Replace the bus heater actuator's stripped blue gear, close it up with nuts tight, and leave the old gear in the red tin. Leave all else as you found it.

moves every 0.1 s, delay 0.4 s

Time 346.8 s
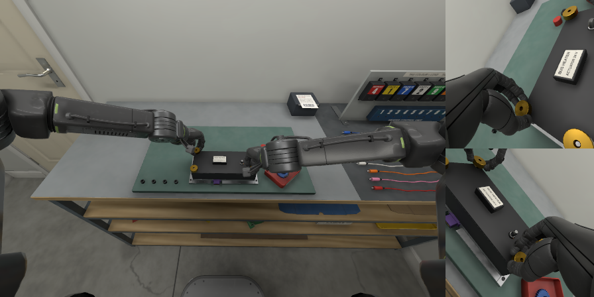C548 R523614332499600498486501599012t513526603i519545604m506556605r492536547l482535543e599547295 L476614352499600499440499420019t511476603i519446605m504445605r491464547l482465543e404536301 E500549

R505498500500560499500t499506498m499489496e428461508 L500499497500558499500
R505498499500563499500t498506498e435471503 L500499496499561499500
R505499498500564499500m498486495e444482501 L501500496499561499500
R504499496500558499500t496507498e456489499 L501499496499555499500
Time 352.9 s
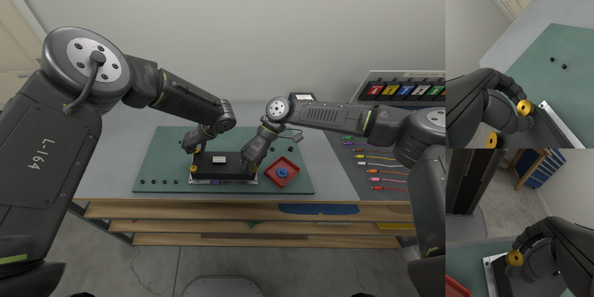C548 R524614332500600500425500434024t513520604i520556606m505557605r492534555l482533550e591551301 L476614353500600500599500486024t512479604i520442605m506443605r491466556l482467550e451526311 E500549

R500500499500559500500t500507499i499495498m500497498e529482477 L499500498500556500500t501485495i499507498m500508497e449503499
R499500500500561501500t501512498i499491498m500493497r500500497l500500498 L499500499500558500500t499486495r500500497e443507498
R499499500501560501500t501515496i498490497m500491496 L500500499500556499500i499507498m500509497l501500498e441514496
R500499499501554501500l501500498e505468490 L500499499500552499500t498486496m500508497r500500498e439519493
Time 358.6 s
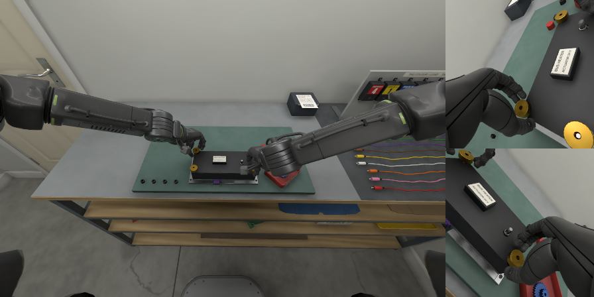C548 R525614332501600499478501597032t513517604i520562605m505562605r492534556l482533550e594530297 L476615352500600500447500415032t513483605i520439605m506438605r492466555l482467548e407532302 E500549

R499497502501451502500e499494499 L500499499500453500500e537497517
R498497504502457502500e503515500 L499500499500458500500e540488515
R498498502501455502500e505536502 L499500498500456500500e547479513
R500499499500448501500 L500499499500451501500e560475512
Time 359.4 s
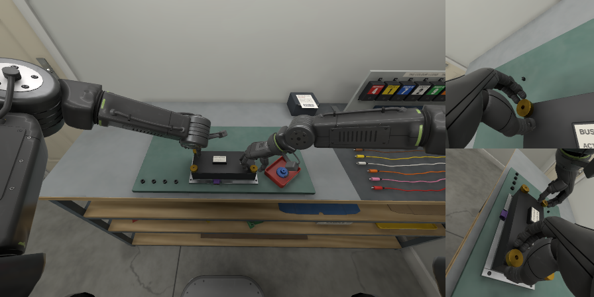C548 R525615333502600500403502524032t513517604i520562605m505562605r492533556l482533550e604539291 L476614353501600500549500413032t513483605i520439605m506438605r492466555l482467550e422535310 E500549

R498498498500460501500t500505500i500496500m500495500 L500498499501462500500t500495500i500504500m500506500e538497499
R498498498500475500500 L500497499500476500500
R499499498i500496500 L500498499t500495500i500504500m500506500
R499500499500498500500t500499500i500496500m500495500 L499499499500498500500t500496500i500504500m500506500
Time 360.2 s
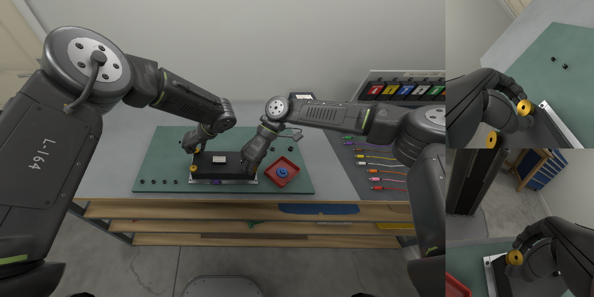C548 R525614332500600499426499433024t513520605i520557605m505556605r492533556l482533550e591550301 L476614353500600500599500487022t513478605i520443605m506444606r492466555l482467550e451526311 E500549

R500499499500560500500t500503500i499500500m500498499 L500499498500557500500t500485495i500506498m500508497e447505499
R500499499500561501500t500508499i499498499m500495498r500500499l500500499e518469481 L499499499500557500500l501500498e442508497
R499499500501558501500t501514497i499495498m499492497r500500497l500500498 L499499499500554500500i499508498m500508497r500500498l501500498e441515495
R500498498501552502500t501515496i499492498m499491497e501465493 L500499499501549500500r500500498e441522493
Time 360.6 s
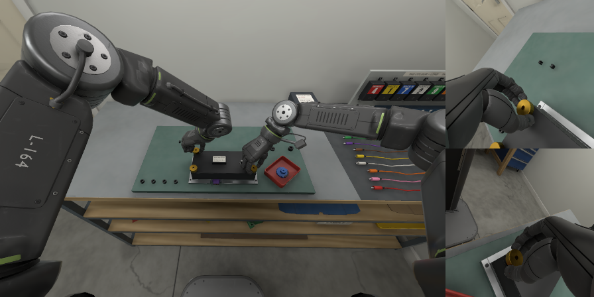C548 R524614332501600500408501461022t513519605i520554605m505554606r492533556l482533550e596549298 L476614353500600500590500456021t514477605i519443605m505445605r492466555l482467549e449523310 E500549

R499498497500546502500l501500498e505492494 L500499499501545499500i499507499r500500498l500500498e442529491
R498498497500546502500t501515496i498491498m500490497r500500498l501501498e512524493 L500499499501545499500e443530487
R499498498501553501500m500489496r500500498 L500499499500551499500t499487496r500500498l500500498e447528483
R500498500502560500500i499494498r500500498l500500498 L500499498500556500500
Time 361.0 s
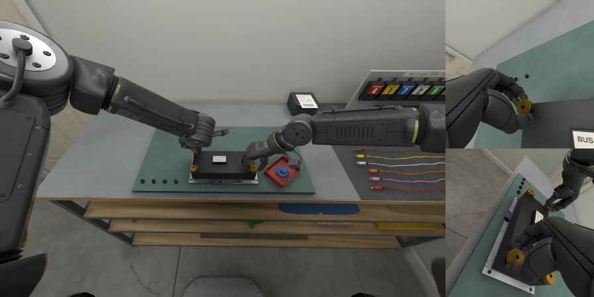C548 R525615333502600500407502536019t513522604i520554605m505554606r492533553l482533548e602536291 L476614353500600500539500408019t514476604i520444605m505445605r492466552l483467547e427526309 E500549

R501498501502564501500e484524517 L500499498501560500500e464514482
R501498500502563501500r500500498l500500498e473513524 L500500498501558499500i499506498r500499498l500499499e476509487
R501498499502557501500e464497529 L500500498501553499500e486502491
R500498499501552500500e456483530 L500499498501548499500
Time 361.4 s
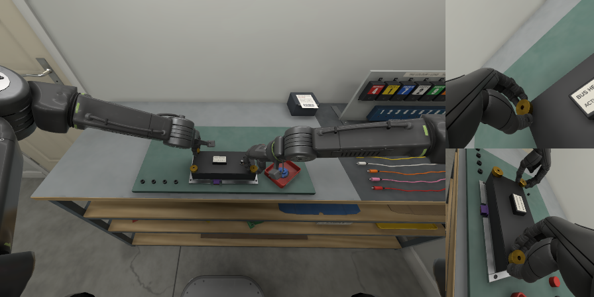C548 R525615332501600498434502575018t511523604i520552605m505555607r492533552l483533546e605541289 L476614353500600499491499400019t513476604i520445605m505445605r492466550l482467545e413533306 E500549

R500498498500549499500t502514496m499488495r500501498l500501499e444463530 L500499499501545499500
R500498498500550499500e432449527 L501499499501546499500
R501498498500552498500e426444520 L501499499500549499500t502487496m500509497r499499499l500499499
R501498498500557498500e424451513 L500499498500554499500
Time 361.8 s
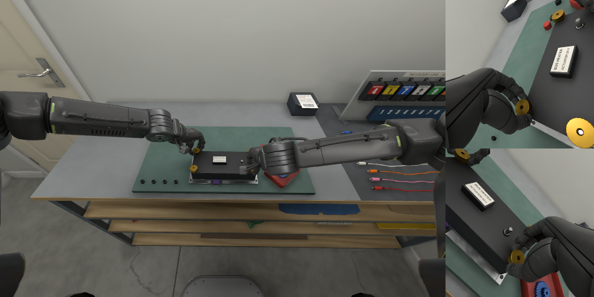C548 R525615332499600499497501600018t512523604i520552605m505555607r492533550l482533544e599546295 L476615352499600500432499427019t511476604i520444605m505444605r492465548l482466544e403536301 E500549

R501498498500561498500t502512496m500486494r499501499l500501499e428465508 L500499498500558499500
R501498497500564498500e435475504 L501499497500561499500
R500498497500562499500e445485501 L501499497500560499500
R499498497500554499500e458491500 L501499497500552499500e542510522
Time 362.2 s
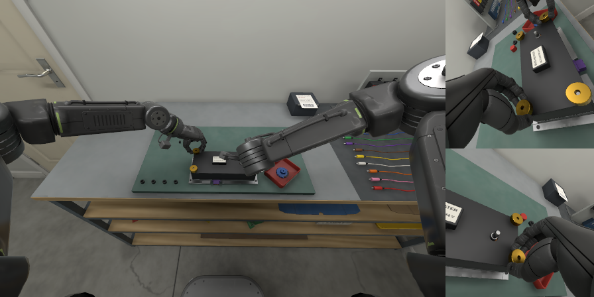C548 R525615333499600500559501580018t513524604i520553605m505556607r492534548l482534544e573528306 L476614353499600500402499480019t513476604i520445605m505445605r491465547l482465543e402547301 E500549

R499497497500543500500t499513496m500489495r500501500e471496499 L501499497500541499500e538501517
R498497497499527500500 L501498497500525500500
hold
R498498496
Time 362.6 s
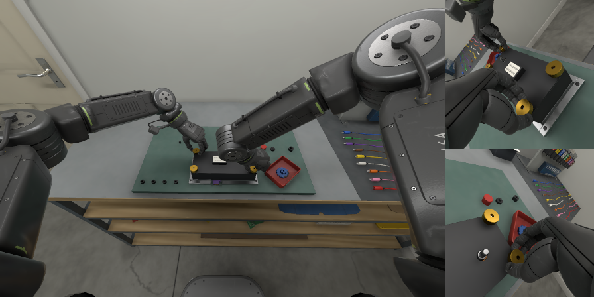C548 R525615332500600501597500523018t514523604i520552605m505554606r491535547l482535543e554521307 L476615353500600500411500546019t512476604i520445605m505445605r491464547l482465543e414554307 E500549

Lt501485496m500506498r500499500
hold
R500499498500500500500
hold
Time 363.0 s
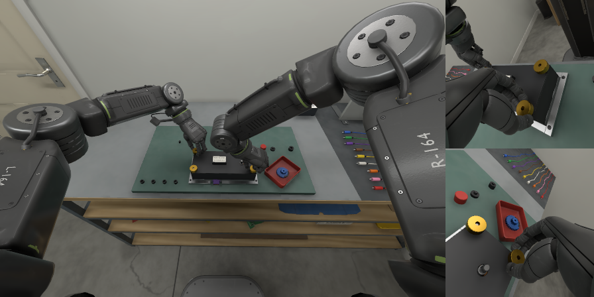C548 R525614332500600501600500500018t513523604i520552605m505555606r491536547l482535543e550521306 L476614352501600500423501564019t513477604i520446605m505446605r491464547l482465543e419553310 E500549

hold
hold
hold
R500499498500500500500
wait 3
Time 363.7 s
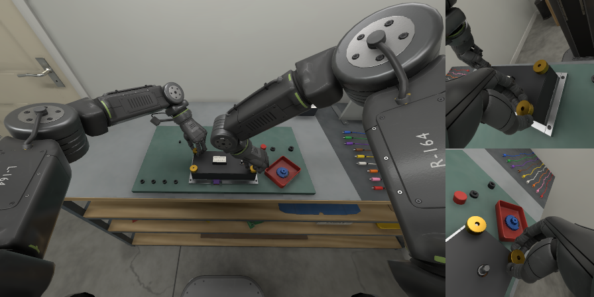C548 R525615333500600501600500500018t513523604i520552605m505555606r491536547l482535543e550521307 L476614352501600500423501564019t512477604i520446605m505446605r491464547l482465543e420553310 E500549

R499498497500499500500t500509498i499496499m500492497 L500499498501498501500t501490497i499503499m500504498
R498497496499494500500t500502500i500499500m500498500e495495498 L500499498501494501500t500498500i500501500m500501500
R498497496499481500500t500499500i500501500m500501500e496490496 L500499498501481501500t500501500i500499500m500499500
R499498497499465500500t500498500i500501500m500501500e500485493 L499499498500467500500t500501500i500498500m500498500
R499499498500451500500i500501499m500502499 L499499498500454500500t500501500i500498500m500498500
R500499498500443500500t499497499i500501499m500502499e526492496 L499499499500446500500t500502500i500497500m500497500e463486481
R500499498500439500500t500495500i499506499m500506499r500500501l500500501e547506500 L500499499500441499500t501504500i500495500m500494500r500500501l500500501
R500499498500439501500t500497500i499507500r500499504l501498502 L501499500501441499500t501503500i500496500m500494499r500500503l501502502
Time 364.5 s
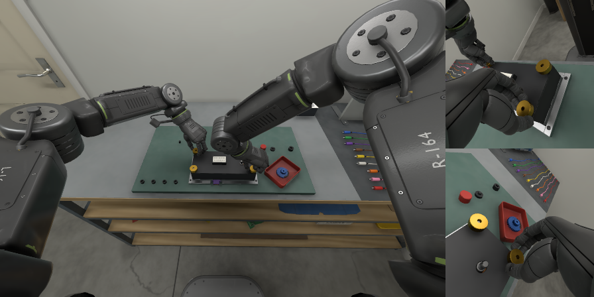C548 R525615332500600500599500512021t513522604i521555606m505557607r491536547l482535543e549519306 L476615352500600500416500554022t512479604i520445605m505445606r491464547l482465543e417553309 E500549

R500500499500445501500m500503500r500499503l500499503e552509495 L502499499501446499500r500501503l500502504e492456492
R500499498500451501500i500502501r500499505l501498504e553514494 L503498498501453499500m500499500r500502506l500501503
R500499498500457501500r500500503l500499505e556524493 L501498498501459498500l500501503
R501499499501463501500i500499500m500499500r500500503e553525491 L500497498500466498500m500501500r500500503l501500504e537443504
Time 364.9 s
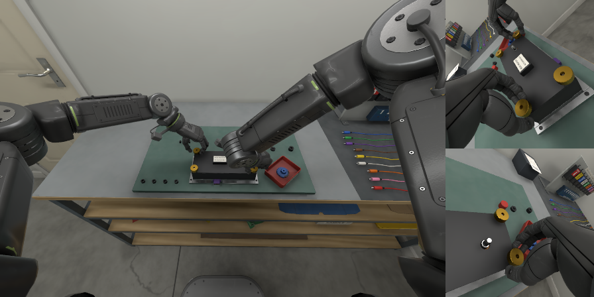C548 R525614333501600499571500570029t513518604i521559605m505561606r491536548l482535543e557516305 L476615353499600500400499495029t512482604i520440605m505440606r491464548l482465543e406548304 E500549

R503500499501470500500e546523490 L499497497499471499500r500500502
R502500499501474500500r500500502e538522490 L500499497499475499500l500500501
R500500499500476500500e534521489 L500500498500476499500l500500501e481525499
R499499500500476500500r500499501e532520488 L499499500501476499500e479532499
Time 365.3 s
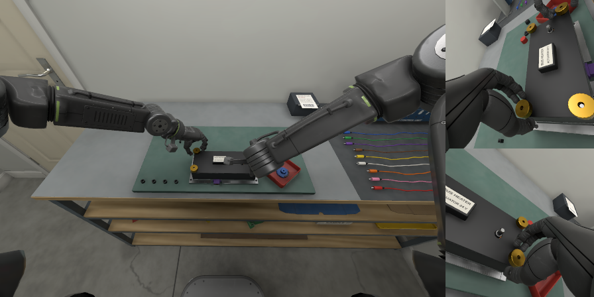C548 R525614332500600499522501598032t513517604i520562606m505562606r492535553l482533548e574520303 L476615353499600501417500444032t513483604i520439605m505437605r492466553l482467547e408531302 E500549

R500500499500468500500e537525483 L499499500501468500500e482538501
R501500499500456501500e542529477 L500499500500457500500
R502500499500447501500e539527476 L500498500501448500500
R502500499500443501500e527519481 L501498500501445500500
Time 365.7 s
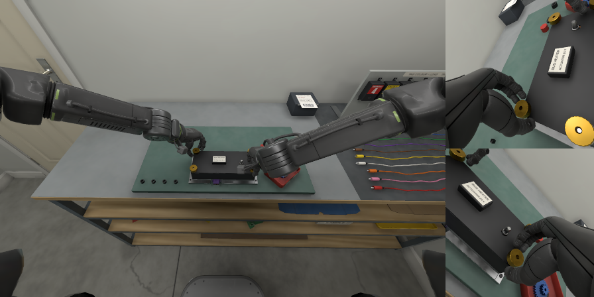C548 R525614332501600500487501599032t513517604i520562605m505562606r492534555l482533550e591529298 L476615353500600500440500420032t513483604i520439605m505438605r492466555l482467550e408529302 E500549

R501499499500445501500e511503491 L501498500501447500500
R500498501501449502500e503502498 L500500499500451500500e537498517
R498497503501453502500e503517500 L499500498500454500500e542488516
R498498502501451502500 L499500498500453501500e552477514
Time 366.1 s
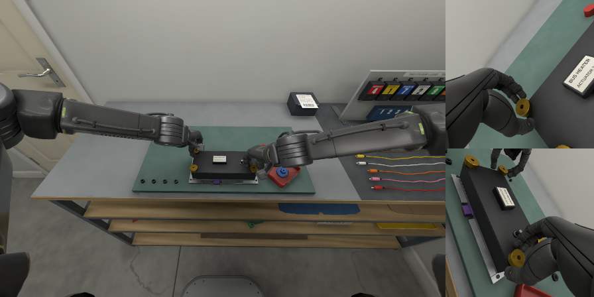C548 R525615332502600499443502582032t513517604i520562605m505562606r492534555l482533550e600536292 L476614353500600500481500402032t513483604i520439605m505438605r492466555l482467550e407536303 E500549

R499499499500445501500 L500499499500448501500e562473512
R500498498500440502500 L500499499500443501500e568472508
R499498498499437502500 L500498499500441501500e564482505
R497498498499441502500 L500498499500444501500e557489502
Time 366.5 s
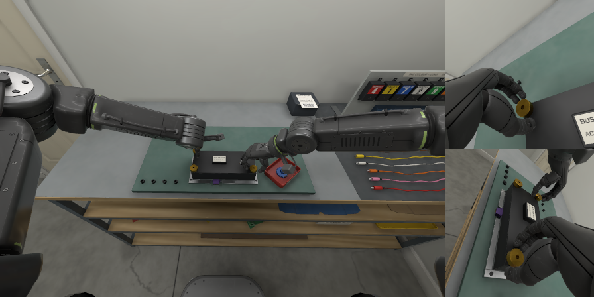C548 R525615333502600500405502530032t513517604i520562605m505562606r492534555l482533550e604541290 L476615353501600500544499410032t513483604i520439605m505438605r492466555l482467550e422535310 E500549

R497498498499448501500i500499500m500498500 L500498499500450500500t500499500e550494500
R497499498500462501500t500504501i500495500m500494500 L500498499500464500500t500495500i500504500m500504500e537497499
R499499498500476500500 L500498499500478500500
Rt500504500i500495500m500494500 L500498499500491500500m500504500e512500499
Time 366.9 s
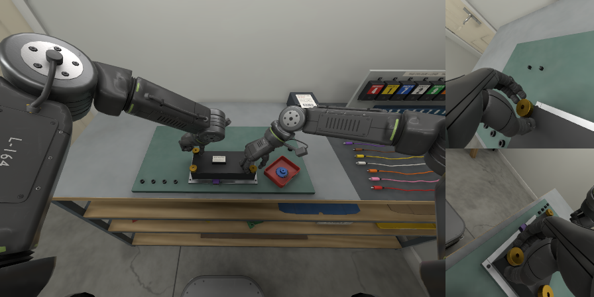C548 R525614333501600500407501462032t513517604i520562605m505562606r492534555l482533550e597550296 L475615353500600500590500455032t513483604i520439605m505438605r492466555l482467550e442528312 E500549

R500499499500499499500t500505500i500495500m500494500 L499499499500499500500t500496500i500504500m500504500
R499499499501514500500t500501500i500495500m500494500e507497496 L499499499500513500500m500504500
R499500499501530500500i500495500m500499499 L499499499500529500500t500501500i500501500m500504500
R500500499501546500500t500505498i499498499m500497498 L499499499500544500500i500498500m500502500e479487496
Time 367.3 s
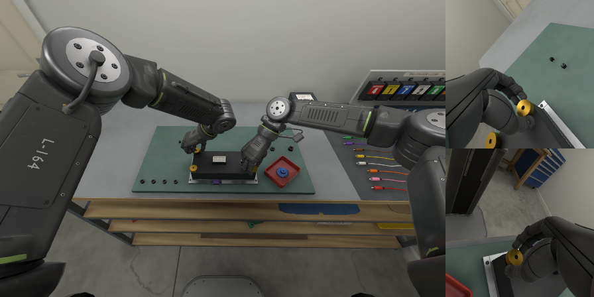C548 R525614332500600500425499433024t513520605i520557605m505556606r492534555l482533550e592552300 L476614353500600500599500486025t513479604i520442605m505441605r492466555l482467550e451527311 E500549

R500500499500556500500t501512497i499496498m500494497r500500498l500500499e530487477 L499500498500554500500t499494499i500502500e459497498
R500499500500561500500t502517495i498494498m500491497l501500498 L500500498500558500500t500487497i499505499m500503499r500500498l500500498e446507499
R499499500500563500500t503516496i499493498r500500497 L500499499500559500500t501484495i499508498m500506497l501500498e441510497
R499499499501560501500i499492498m499490496l501501498e509464487 L500499499501556499500t501486496r500500498e439518495
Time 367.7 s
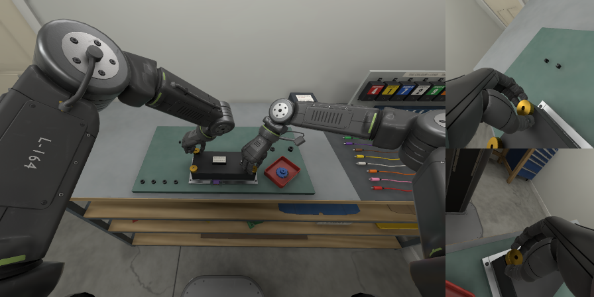C548 R525615332501600500411501455021t512520605i521554606m505554606r492534555l482533550e596551297 L476615353500600500592500462023t513480605i520443605m505445605r492466555l482467550e449523310 E500549

R499499497501554502500t502514496r500500498l501500498e507480490 L500500499501551499500t500486496i499508498m500507497r500500498l501500498e437525492
R499499496500550502500r500500498l500500498e509504492 L500499499501548499500r500500498e439531489
R499499497500552502500m500491497r500500498l500500498 L500499499500550500500r500500498l500500498e442533485
R499498499501558501500 L500499499501555500500i499508498r500500498l500500498
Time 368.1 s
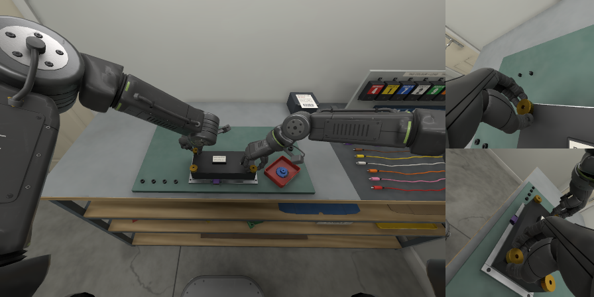C548 R525615333503600500401503516019t513523604i520555605m506554606r492534553l482533548e603544292 L476614353500600500555500417019t513476604i520444605m505446605r492466553l482467548e436524310 E500549

R499498499502563501500i498493498r500500498l500501498 L500499498501559500500e458517481
R499498499502565501500e477516522 L500500498500560499500t502486496r500500498l500500498e467513483
R499498499502560501500e467504528 L500500498500556499500e481511490
R499498499502553500500t504514496r500501499l500501499e460489530 L500499498501550499500e495497496
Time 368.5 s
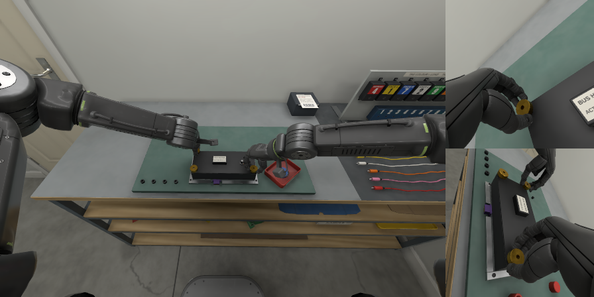C548 R525615332502600498434503575018t511523604i521554605m505555606r492534550l482533545e606544289 L476614353500600499491499400018t512476604i520445605m505445605r492466551l482467546e411534305 E500549

R499498498501548500500e454474529 L500499499501545499500t503487496r500499498l500499499
R499499498501547499500e440455529 L501499499501544499500
R499498498500549499500e430445524 L501499499500546499500
R499498499500553498500r500501499e424445518 L500499498500551499500
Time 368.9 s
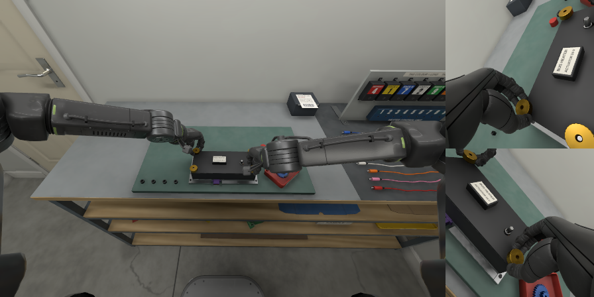C548 R525615332500600499491501600019t512523604i520554605m505554606r492534549l482534544e600547294 L476615353499600499437499422018t512476604i520445605m505445605r492466549l482467544e403537301 E500549

R500498499500558498500e424456511 L500499498500556499500
R500498498500562498500e429468506 L500499497500559498500
R500498498500564499500e435476502 L501499497500561498500
R499498498500560499500e443481498 L501499497500557498500
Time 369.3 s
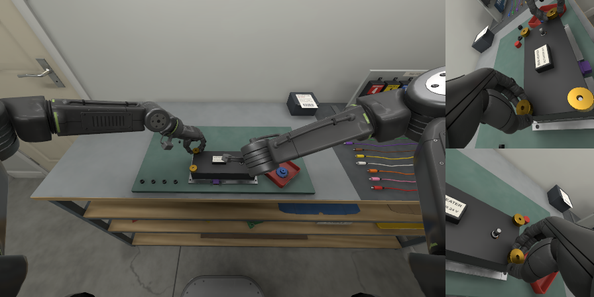C548 R525615332499600500544501590019t512523604i520554605m505555606r492535548l482535543e583535304 L475615353499600500407499464018t513477604i520445605m505446604r492465548l482466543e402541301 E500549

R499498498500551499500e455488497 L501499497500548499500e542505520
R498498498500536500500 L501499497500535500500
R498498498500520500500
hold
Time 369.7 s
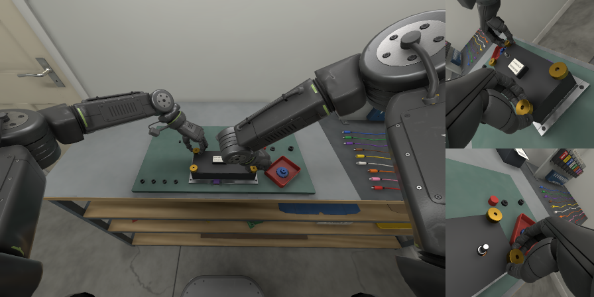C548 R525615332500600500592500540019t513523604i520554605m505554606r492535547l482535543e560522307 L476615353500600500405500530018t513476604i520445605m505445605r492465548l482466543e408553305 E500549

R498498498499503500500 Lt503484495m500505498r500499499l500499499
L500499498501501501500
hold
hold
